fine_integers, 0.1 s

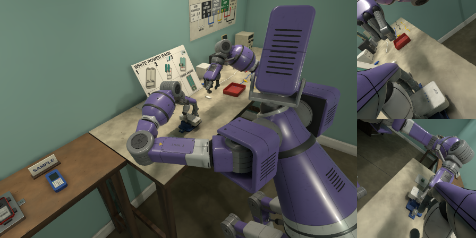R 499 -97 127, 0 0 -100, -21 98 0, 20, tips 17 22 106, 17 71 108, 6 43 74, -10 41 66. L 492 64 48, 0 0 -100, -21 98 0, 42, tips 15 -18 124, 24 -75 125, 6 -75 125, -10 -40 63. Base. Camera -180 597 635, 68 -47 -57, -60 -80 -7
49912,-9732,12726,3376,-31227,36,1987,1658,2237,10636,1665,7129,10798,601,4319,7434,-1007,4060,6570,49198,6434,4768,-3349,31203,37,4159,1510,-1804,12412,2370,-7460,12521,644,-7467,12505,-1002,-3998,6294,0,0,0

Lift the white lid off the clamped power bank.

49914,-9738,12726,3377,-31227,34,2001,1645,2204,10703,1642,7140,10800,601,4315,7439,-1005,4060,6579,49198,6433,4968,-3349,31204,39,2637,1913,-6163,10710,2167,-5060,11822,538,-5165,11609,-1003,-3998,6063,-7,22,0
